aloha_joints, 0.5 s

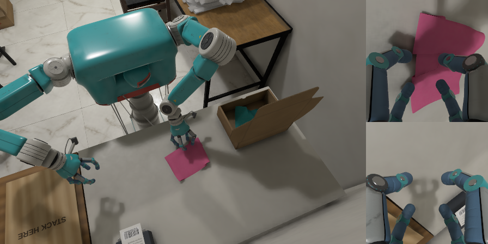R joints 69 84 -54 115 104 -68 32, 460 -282 149, 22 37 -90, 93 19 31, 54, tips 0 -33 123, 33 0 123, 0 34 123, -33 0 123. L joints 121 31 -123 121 64 -56 5, 444 111 30, 51 9 -86, 40 85 33, 49, tips 0 28 123, 34 0 122, 0 -35 122, -27 0 123. Torso joints 355. Base. Camera 811 -25 944, -46 16 -88, 39 92 -3
[2.109, 0.536, -2.141, 2.110, 1.109, -0.975, 0.082, 0.39, 0.000, 0.028, 0.123, 0.034, 0.000, 0.122, 0.000, -0.035, 0.122, -0.027, 0.000, 0.123, 1.196, 1.461, -0.938, 2.005, 1.807, -1.190, 0.564, 0.43, 0.000, -0.033, 0.123, 0.033, 0.000, 0.123, 0.000, 0.034, 0.123, -0.033, 0.000, 0.123, 0.355, 0.000, 0.000, 0.000]

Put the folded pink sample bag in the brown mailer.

[2.047, 0.726, -2.004, 1.950, 1.608, -0.859, 0.124, 0.37, 0.000, 0.030, 0.123, 0.030, 0.000, 0.123, 0.000, -0.030, 0.123, -0.030, 0.000, 0.123, 1.197, 1.462, -0.936, 2.005, 1.809, -1.191, 0.563, 0.43, 0.000, -0.034, 0.123, 0.034, 0.000, 0.123, 0.000, 0.034, 0.123, -0.034, 0.000, 0.123, 0.354, 0.000, 0.000, 0.000]
